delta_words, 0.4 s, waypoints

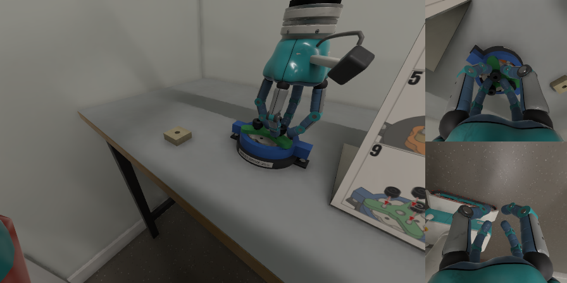R 208 564 -511, -1 100 -1, -87 -2 -49, 30, tips 0 -22 123, 21 0 123, 0 22 123, -21 0 123. L 117 129 235, 1 100 0, -67 0 -74, 24, tips 0 18 123, 19 0 124, 0 -19 124, -19 0 123. Base. Head 34 34. Camera 1015, 0 57 82, 100 0 0

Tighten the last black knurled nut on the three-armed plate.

R right 0t500500500i500500500m500500501r500500500 L right 1 up 1 tipnear 2 ccw 54 open 3t500501500i501500500m500498499r499500500 B500500500 E500500
